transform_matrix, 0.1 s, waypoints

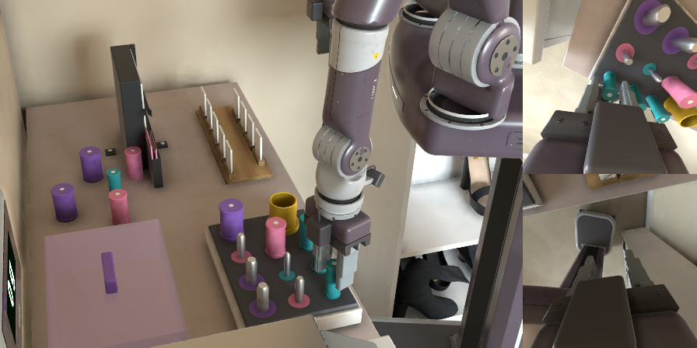R 258 -114 1022, -1 0 -100, 34 -94 0, 56. L 252 350 870, 0 -1 -100, 64 -77 0, 40. Base. Camera 311 1203 1616, 5 -83 -56, -100 -6 0
right matrix: 0.939 0.343 -0.011 0.258 0.343 -0.939 -0.003 -0.114 -0.011 -0.001 -1.000 1.022; gripper: 0.056
left matrix: 0.770 0.639 -0.004 0.252 0.639 -0.770 -0.006 0.350 -0.007 0.002 -1.000 0.870; gripper: 0.040
base: 0.000 0.000 0.000

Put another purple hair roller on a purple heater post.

right matrix: 0.939 0.343 -0.013 0.259 0.343 -0.939 -0.006 -0.115 -0.014 0.001 -1.000 1.021
left matrix: 0.770 0.638 -0.008 0.252 0.638 -0.770 -0.006 0.350 -0.009 -0.001 -1.000 0.882
base: 0.001 0.000 -0.001
